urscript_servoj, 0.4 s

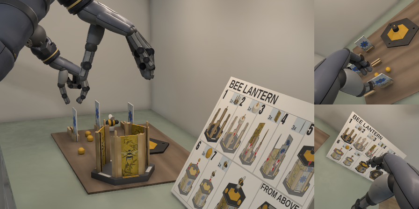R joints 76 52 -42 107 -117 101 -140, 554 -279 314, 0 0 -100, 100 0 0, 96, tips 15 -12 123, 21 106 124, 4 106 125, -13 107 122, -28 104 102. L joints 64 73 -65 114 56 -67 49, 536 349 136, 0 0 -100, -100 -9 0, 20, tips 14 -29 125, 24 -64 125, 6 -64 125, -10 -40 66, -21 -39 60. Torso joints 637. Camera 386 -1223 470, 25 94 -22, 97 -26 -1
servoj([1.3305, 0.9019, -0.7408, 1.8601, -2.0400, 1.7636, -2.4515]) # right
rq_move(0) # right
set_thumb([0.015, -0.012, 0.123]) # right
set_index([0.021, 0.106, 0.124]) # right
set_middle([0.004, 0.106, 0.125]) # right
set_ring([-0.013, 0.107, 0.122]) # right
set_little([-0.028, 0.104, 0.102]) # right
servoj([1.1251, 1.2703, -1.1345, 1.9861, 0.9801, -1.1765, 0.8620]) # left
rq_move(201) # left
set_thumb([0.014, -0.029, 0.125]) # left
set_index([0.024, -0.064, 0.125]) # left
set_middle([0.006, -0.064, 0.125]) # left
set_ring([-0.010, -0.040, 0.066]) # left
set_little([-0.021, -0.039, 0.060]) # left
set_torso([0.637])

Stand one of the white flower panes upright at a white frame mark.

servoj([1.1154, 1.2678, -1.1391, 1.9843, 0.9695, -1.1664, 0.8650]) # left
rq_move(202) # left
set_thumb([0.015, -0.029, 0.125]) # left
